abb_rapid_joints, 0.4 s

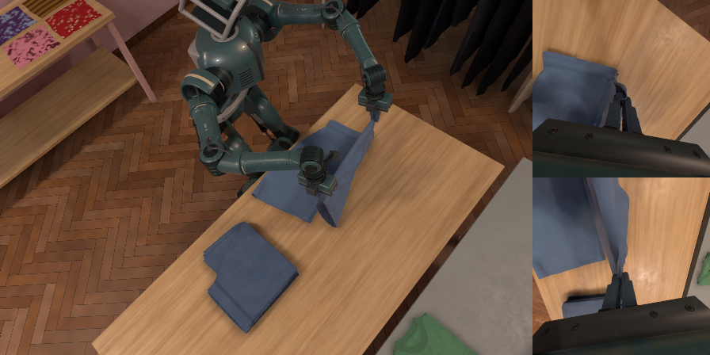R joints 103 49 -91 70 -89 94 113, 574 -366 1040, 14 -1 -99, 99 -5 14, 4. L joints 105 6 -112 55 -72 76 -48, 608 47 972, 14 -1 -99, 99 -6 14, 6. Torso joints 365. Base. Camera 790 -848 2135, -33 37 -87, 87 47 -12
T_ROB_R: MoveAbsJ [102.7,49.0,-90.9,69.6,-88.9,93.7,113.5], vmax, fine, tool0;
T_ROB_R: g_MoveTo 4.3;
T_ROB_L: MoveAbsJ [104.6,6.5,-112.2,55.3,-71.5,75.8,-48.0], vmax, fine, tool0;
T_ROB_L: g_MoveTo 5.7;
Set_torso [364.8];
Set_base [0.0,0.0,0.0];

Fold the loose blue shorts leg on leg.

T_ROB_R: MoveAbsJ [102.8,50.8,-90.8,73.0,-89.1,93.6,115.1], vmax, fine, tool0;
T_ROB_R: g_MoveTo 0.0;
T_ROB_L: MoveAbsJ [105.3,7.7,-112.3,58.2,-71.9,75.1,-46.4], vmax, fine, tool0;
T_ROB_L: g_MoveTo 7.3;
